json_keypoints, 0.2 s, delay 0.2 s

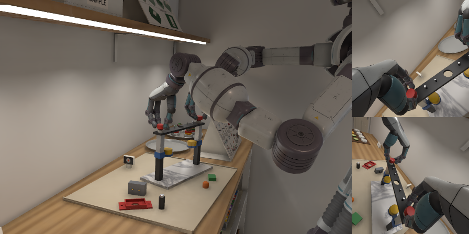R 618 77 1063, -1 1 -100, 88 47 0, 22, tips 21 36 152, 34 78 154, 8 80 154. L 706 322 1062, 0 2 -100, -92 39 1, 23, tips 22 -37 153, 33 -81 155, 9 -79 154. Base. Camera 303 1468 1327, 28 -94 -19, -95 -30 5
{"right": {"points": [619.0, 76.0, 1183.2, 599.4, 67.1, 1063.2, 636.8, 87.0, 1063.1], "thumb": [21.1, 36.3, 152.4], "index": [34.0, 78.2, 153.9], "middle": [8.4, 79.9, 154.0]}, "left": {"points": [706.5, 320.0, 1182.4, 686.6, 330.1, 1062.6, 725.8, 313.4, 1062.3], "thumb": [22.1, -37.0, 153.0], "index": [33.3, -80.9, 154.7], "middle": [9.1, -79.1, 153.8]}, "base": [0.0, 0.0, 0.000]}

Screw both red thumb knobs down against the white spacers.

{"right": {"points": [619.2, 77.7, 1179.1, 604.7, 77.9, 1059.2, 632.0, 76.6, 1059.0], "thumb": [22.9, 45.2, 150.4], "index": [33.3, 74.2, 152.9], "middle": [8.3, 75.8, 152.7]}, "left": {"points": [708.2, 320.9, 1178.6, 699.7, 333.1, 1058.7, 716.0, 310.6, 1058.5], "thumb": [22.2, -47.0, 150.7], "index": [32.4, -75.3, 153.5], "middle": [9.1, -75.4, 152.7]}, "base": [-0.1, 0.0, 0.000]}
